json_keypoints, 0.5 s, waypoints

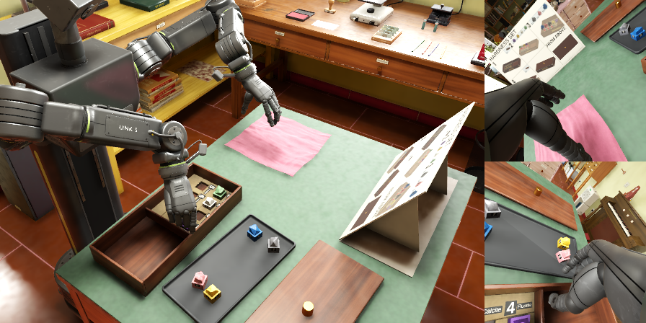R 519 -113 909, 0 0 -100, 81 -59 0, 22, tips 12 15 104, 13 63 105, 5 36 62, -8 34 56, -18 33 50. L 461 260 970, 0 0 -100, -100 0 0, 81, tips 13 10 103, 18 -89 104, 3 -90 105, -11 -90 102, -24 -88 86. Base. Camera 984 -570 1630, -44 63 -64, 82 57 0
{"right": {"points": [518.8, -113.8, 1029.2, 501.7, -100.9, 909.3, 535.4, -125.6, 909.1], "thumb": [12.5, 15.5, 103.9], "index": [12.5, 63.4, 105.1], "middle": [4.8, 36.3, 62.2], "ring": [-8.5, 33.5, 55.5], "little": [-18.1, 32.5, 50.5]}, "left": {"points": [461.6, 259.7, 1089.9, 411.1, 259.6, 970.0, 511.7, 259.6, 969.8], "thumb": [12.7, 10.4, 103.3], "index": [17.7, -89.1, 104.2], "middle": [3.4, -89.5, 105.2], "ring": [-10.5, -90.1, 102.1], "little": [-23.7, -87.9, 85.7]}, "base": [0.0, 0.0, 0.000]}

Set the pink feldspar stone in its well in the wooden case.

{"right": {"points": [561.8, -146.5, 1023.8, 554.1, -126.7, 903.9, 568.6, -165.7, 903.8], "thumb": [12.7, 15.6, 103.9], "index": [12.4, 63.5, 105.1], "middle": [5.2, 36.6, 61.9], "ring": [-8.5, 33.6, 55.6], "little": [-17.9, 32.5, 50.5]}, "left": {"points": [461.6, 259.9, 1089.9, 411.1, 259.7, 970.0, 511.7, 259.8, 969.8]}, "base": [0.1, -0.1, 0.000]}
